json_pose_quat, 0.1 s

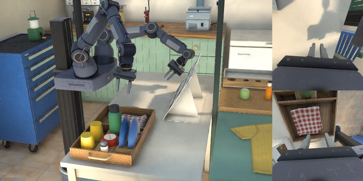R 399 -434 192, -16 0 -99, -99 0 16, 50. L 517 148 59, -64 0 -77, -77 0 64, 16. Base. Camera 929 -1923 844, -27 88 -38, 96 28 -4
{"right": {"position": [0.399, -0.434, 0.192], "rotation": [0.057, 0.706, -0.704, -0.056], "gripper": 0.050}, "left": {"position": [0.517, 0.148, 0.059], "rotation": [0.242, 0.666, -0.663, -0.241], "gripper": 0.016}, "base": [0.000, 0.000, 0.000]}

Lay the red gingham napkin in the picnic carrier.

{"right": {"position": [0.395, -0.434, 0.198], "rotation": [0.053, 0.706, -0.705, -0.054]}, "left": {"rotation": [0.241, 0.666, -0.663, -0.240]}}
